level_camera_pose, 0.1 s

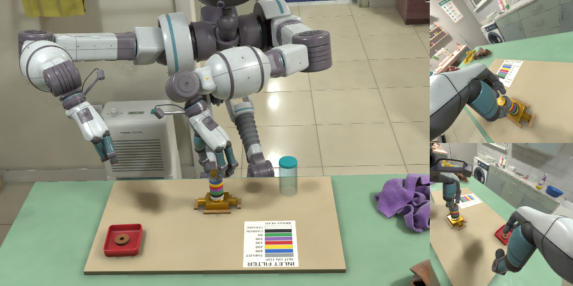R -359 902 1365, 21 97 8, 37 -1 -93, 30, tips 24 24 133, 25 93 135, 8 54 93. L -74 962 1351, -1 100 1, -76 -1 65, 32, tips 22 -31 153, 33 -84 155, 9 -85 154. Camera 1103, -4 54 84, 100 8 0
R410726591521597508537499407030t500500500i500500500m500500500 L482740588499600501424499565032t500500500i500500500m500500500

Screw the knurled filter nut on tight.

R410726592521597508537499407030m500500499 L482740588501600500403500523028t500497500i500503500m500503500
